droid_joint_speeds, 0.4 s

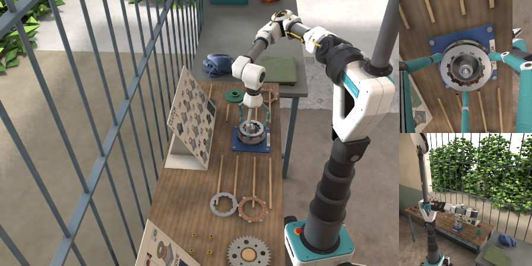R joints 30 81 -47 130 -107 83 106, 295 -302 77, 0 0 -100, -51 86 0, 106, tips 0 -59 200, 52 29 199, -52 30 199. Torso joints 459. Base. Camera 683 931 1257, -9 -72 -68, -98 17 -5

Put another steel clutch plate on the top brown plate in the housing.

[0.00, 0.00, 0.00, 0.00, 0.00, 0.00, 0.00, 0.37, 0.000, -0.008, 0.000, 0.008, 0.002, -0.001, -0.012, 0.005, 0.000, 0.000, 0.000, 0.000, 0.000]
